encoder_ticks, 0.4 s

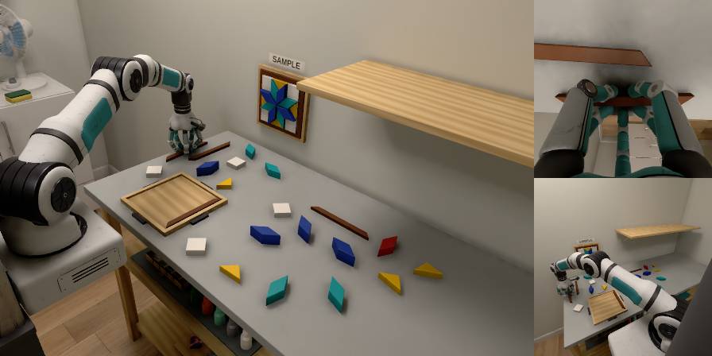R joints -31 65 49 0 66 -98, 678 377 17, 0 0 -100, -63 77 0, 32, tips 0 -26 146, 25 -8 146, 13 20 146, -13 18 145, -24 -6 146. Torso joints 622. Base. Camera -114 -735 722, 64 56 -52, 68 -73 4
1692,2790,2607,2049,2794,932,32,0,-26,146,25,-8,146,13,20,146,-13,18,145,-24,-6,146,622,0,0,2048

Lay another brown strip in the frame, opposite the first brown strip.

1692,2719,2680,2049,2793,1040,27,0,-23,145,21,-7,144,13,17,144,-12,17,144,-21,-8,146,622,0,0,2048
